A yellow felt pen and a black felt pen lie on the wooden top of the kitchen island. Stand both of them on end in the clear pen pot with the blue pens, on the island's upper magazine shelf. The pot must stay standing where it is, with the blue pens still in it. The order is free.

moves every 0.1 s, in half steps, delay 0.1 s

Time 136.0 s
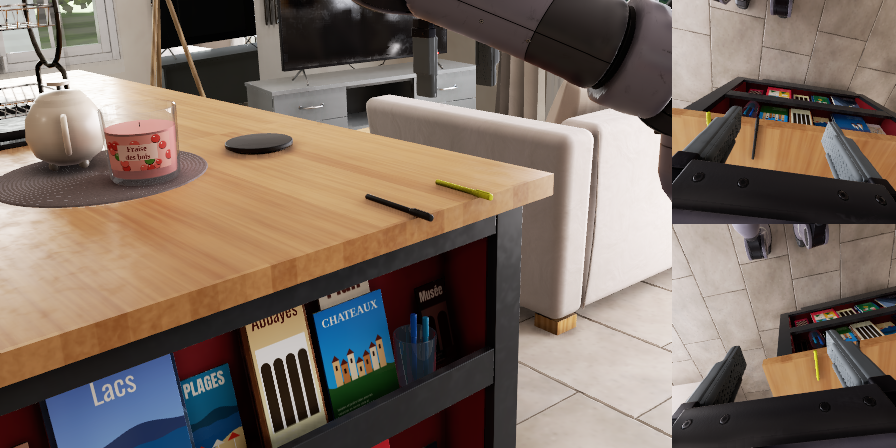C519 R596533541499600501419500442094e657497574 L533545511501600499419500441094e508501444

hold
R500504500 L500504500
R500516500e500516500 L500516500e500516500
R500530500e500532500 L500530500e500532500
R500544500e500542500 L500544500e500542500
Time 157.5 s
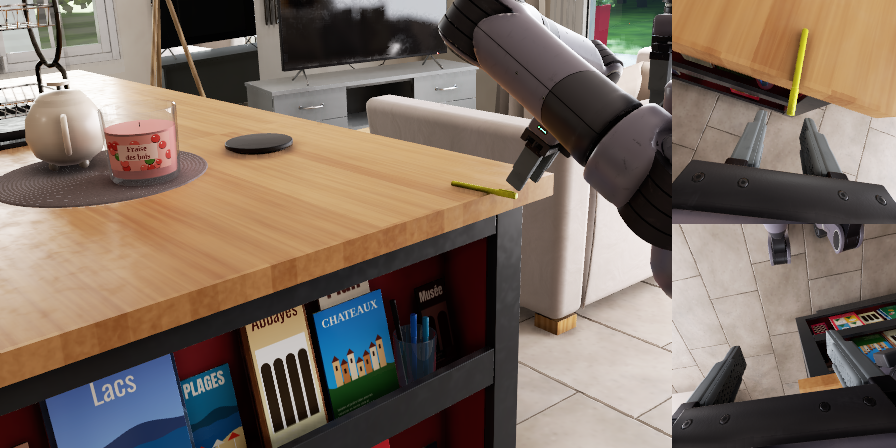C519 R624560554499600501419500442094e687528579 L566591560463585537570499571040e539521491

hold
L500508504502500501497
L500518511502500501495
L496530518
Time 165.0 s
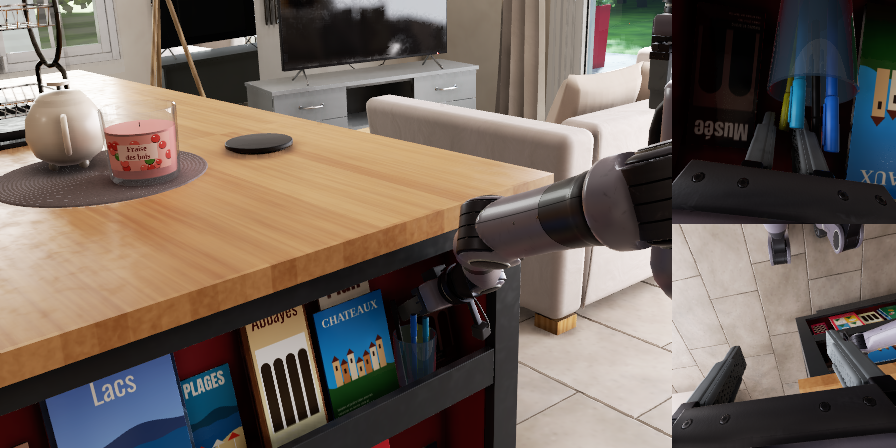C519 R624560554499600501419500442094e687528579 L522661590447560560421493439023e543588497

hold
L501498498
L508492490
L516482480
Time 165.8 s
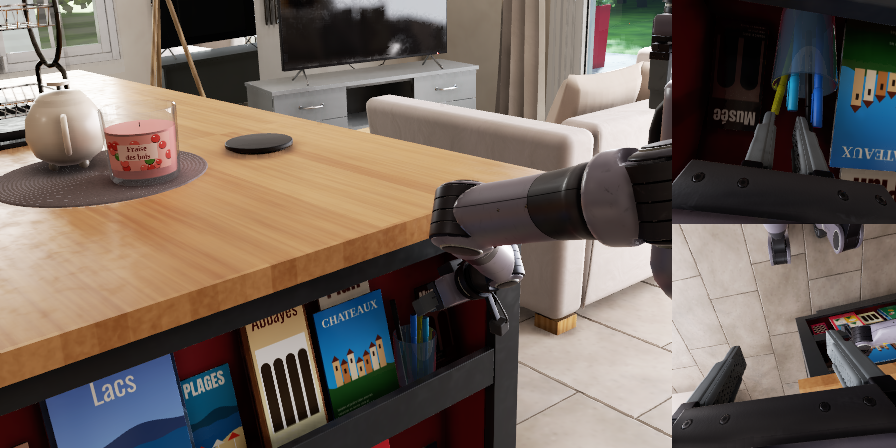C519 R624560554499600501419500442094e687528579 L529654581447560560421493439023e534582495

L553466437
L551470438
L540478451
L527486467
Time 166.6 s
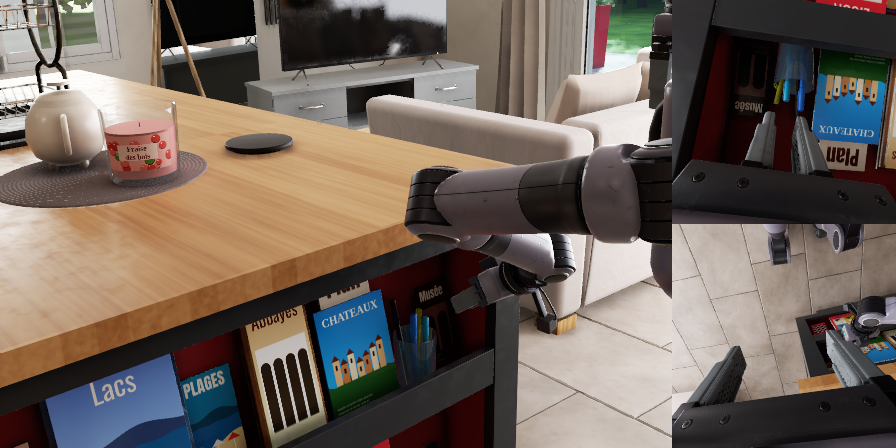C519 R624560554499600501419500442094e687528579 L543646565447560560421493439023e526576490

hold
hold
hold
hold
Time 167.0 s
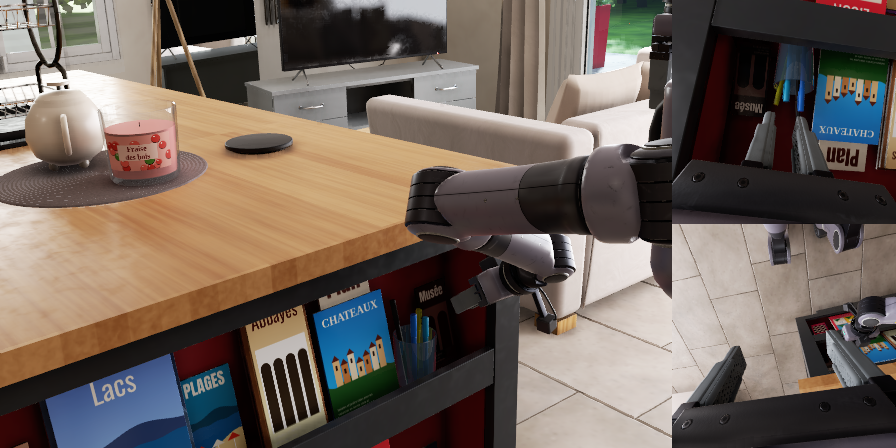C519 R624560554499600501419500442094e687528579 L543646565447560560421493439023e526576490

hold
hold
hold
hold
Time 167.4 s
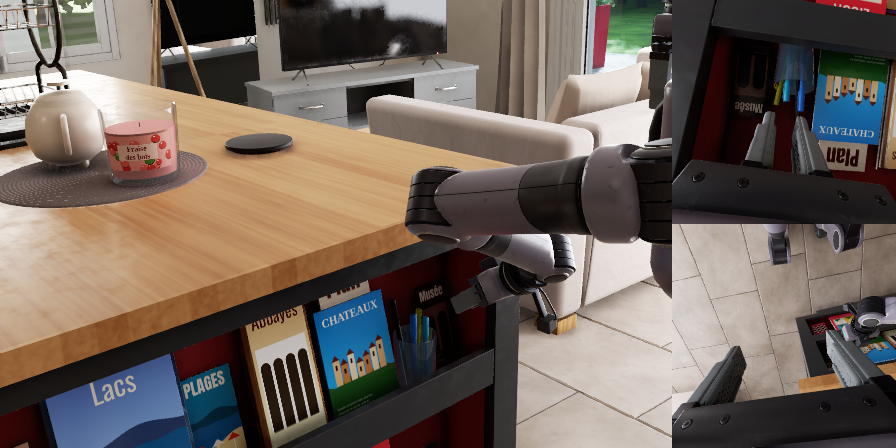C519 R624560554499600501419500442094e687528579 L543646565447560560421493439023e526576490

done
